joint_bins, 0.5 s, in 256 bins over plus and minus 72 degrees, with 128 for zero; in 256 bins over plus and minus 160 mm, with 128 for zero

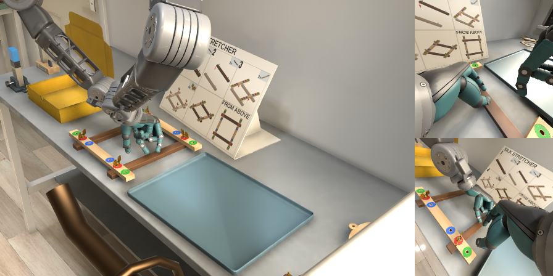R joints -42 56 -64 115 106 34 -83, -37 -136 900, -9 14 -99, 83 55 0, 22, tips 15 21 124, 15 72 125, 7 43 74, -10 40 66. L joints -47 4 -34 84 -36 5 58, 39 -86 833, -12 -61 -78, -98 19 1, 8, tips 15 -30 125, 15 -63 125, 6 -43 74, -10 -40 66. Torso joints 688. Base. Camera -464 -1223 1599, 45 74 -51, 85 -52 0

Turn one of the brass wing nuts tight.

135 121 115 117 130 119 80 58 128 128 128 128 128 128 128 128 128 128 128 128 128 128 128 128 128 128 128 21 128 128 128 128 128 128 128 128 128 128 128 128 128 128 128 128
